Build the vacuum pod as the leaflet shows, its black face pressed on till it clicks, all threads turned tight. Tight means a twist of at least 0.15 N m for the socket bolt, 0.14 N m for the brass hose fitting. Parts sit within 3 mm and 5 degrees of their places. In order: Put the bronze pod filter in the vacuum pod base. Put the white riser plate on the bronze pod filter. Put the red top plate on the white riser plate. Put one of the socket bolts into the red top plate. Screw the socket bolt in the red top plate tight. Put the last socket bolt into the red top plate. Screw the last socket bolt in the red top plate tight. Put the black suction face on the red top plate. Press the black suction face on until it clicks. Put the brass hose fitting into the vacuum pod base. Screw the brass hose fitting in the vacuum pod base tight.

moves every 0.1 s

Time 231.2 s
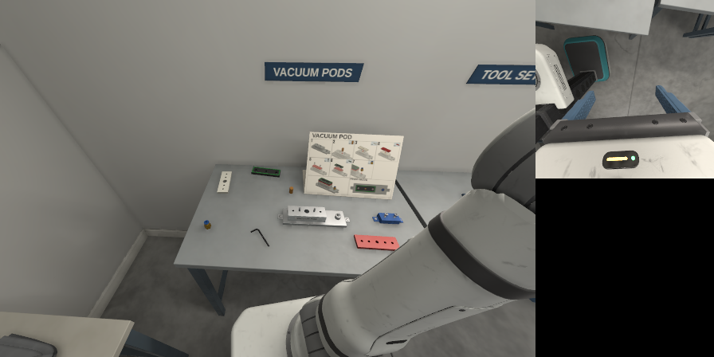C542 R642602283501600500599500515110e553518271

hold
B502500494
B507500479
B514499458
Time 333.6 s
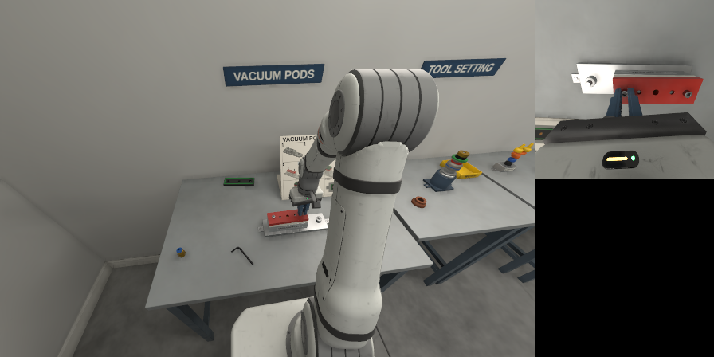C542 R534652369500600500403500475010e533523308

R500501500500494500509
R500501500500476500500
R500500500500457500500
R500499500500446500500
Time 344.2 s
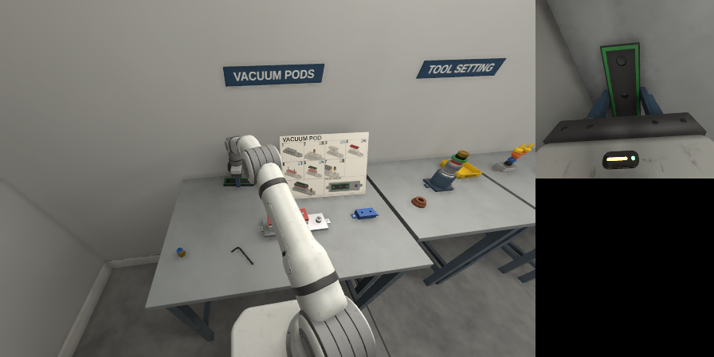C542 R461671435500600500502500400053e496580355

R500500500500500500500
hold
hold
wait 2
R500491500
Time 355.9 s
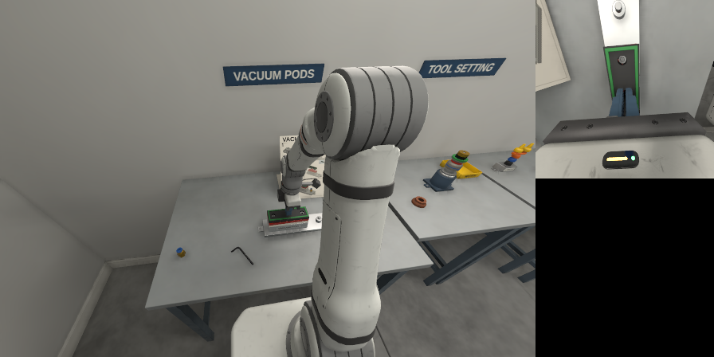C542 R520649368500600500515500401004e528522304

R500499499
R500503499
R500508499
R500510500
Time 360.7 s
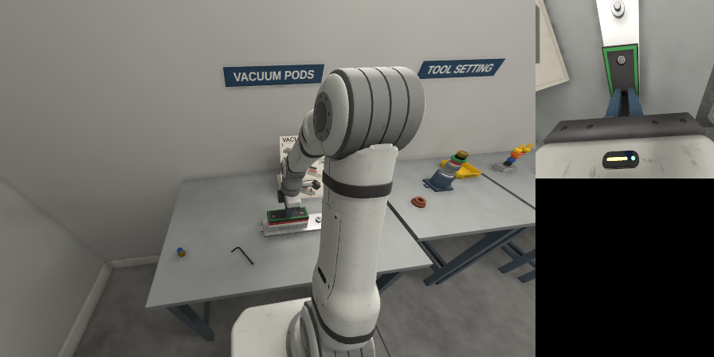C542 R520650368500600500515500401007e528523306

hold
hold
hold
R500503501
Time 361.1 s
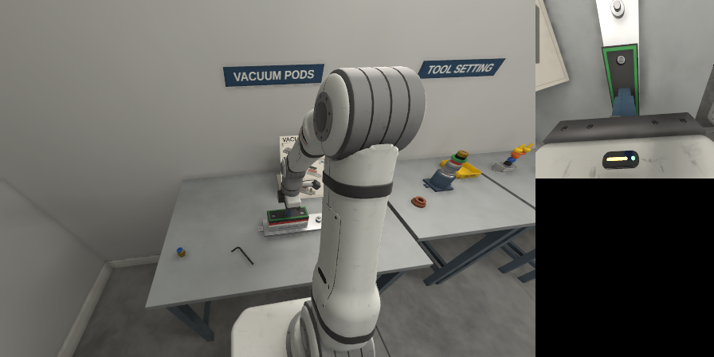C542 R520650368500600500515500401000e528523306

R500498501
R500497501
hold
hold
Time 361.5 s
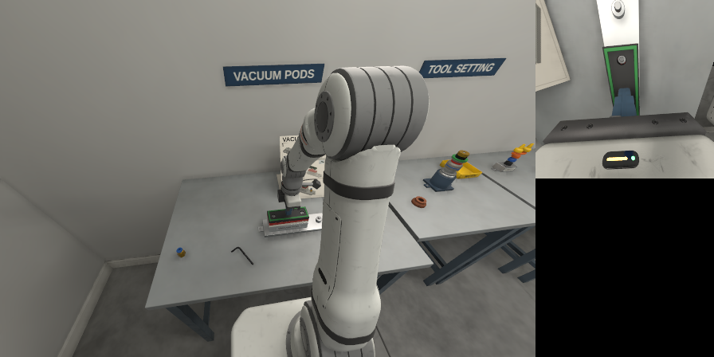C542 R520649368500600500515500401000e528522304

hold
R500496500
R500493500500500500540
R500494500500500500540
R500497500500500500540
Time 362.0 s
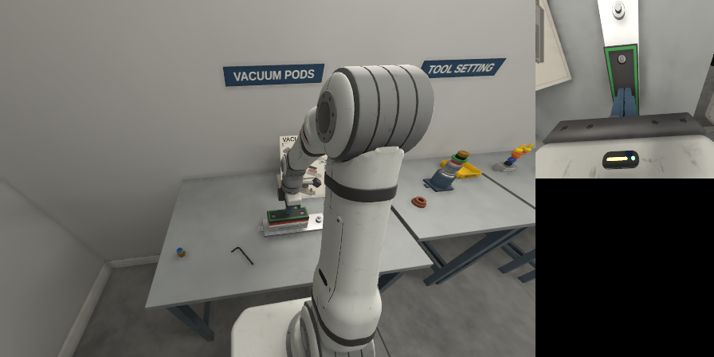C542 R520647368500600500515500401005e528522303

R500499500500500500540
R500500500500500500540
R500500500500500500540
R500500500500500500538
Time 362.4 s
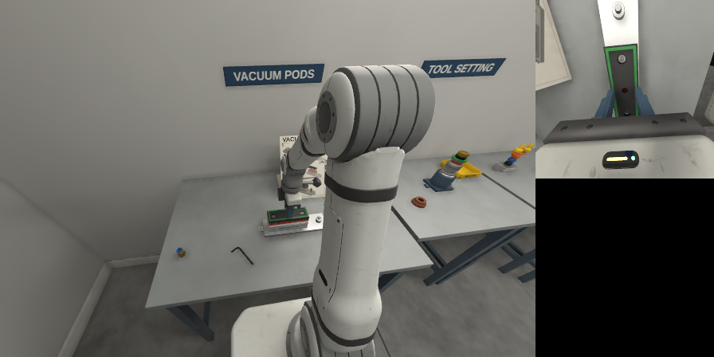C542 R520647367500600500515500401036e528522303

hold
hold
hold
hold
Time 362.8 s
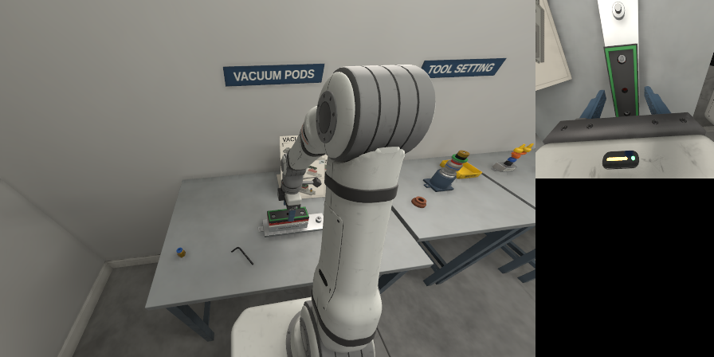C542 R520647367500600500515500401070e528522303

hold
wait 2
R500505500
R500510500
R500512500
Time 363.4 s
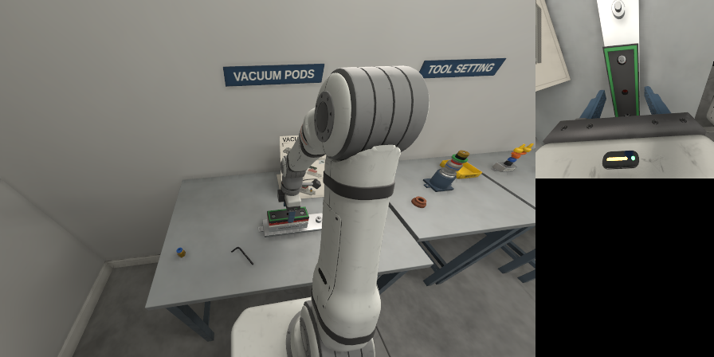C542 R520650367500600500515500401070e528522304

R500511500
R500507499
hold
hold
R500499500500500500460
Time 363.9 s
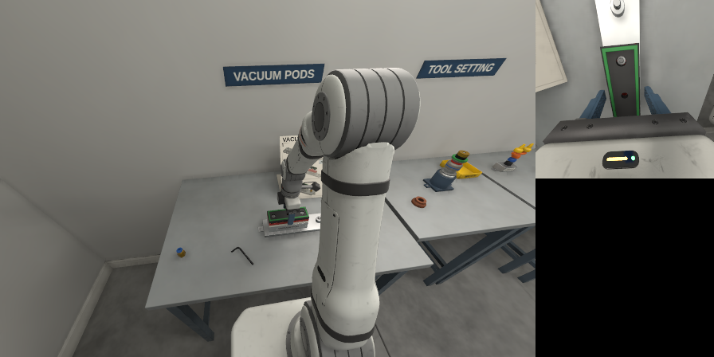C542 R520652367500600500515500401070e528523307

R500500500500500500460
R500500500500500500460
R500500500500500500460
R500500500500500500460
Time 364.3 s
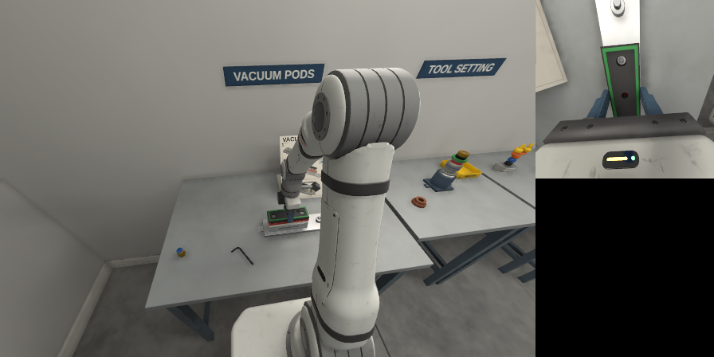C542 R520652367500600500515500401054e528523307

R500500500500500500490
R500500500500500500490
R500500500500500500490
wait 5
R500499500
R500498500
hold
hold
R500499500500500500512
R500500500
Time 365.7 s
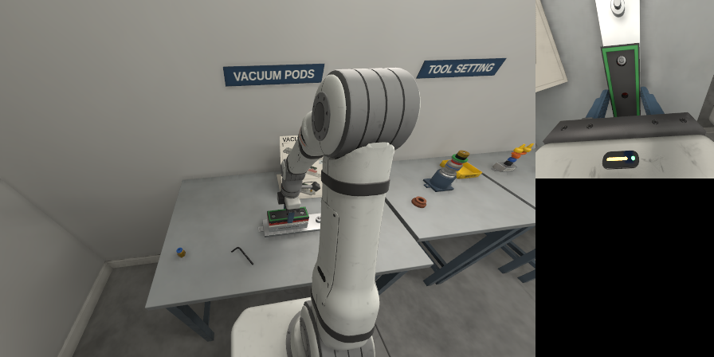C542 R520652367500600500515500401056e528523307

hold
hold
hold
R500492500
R498484499500500500478
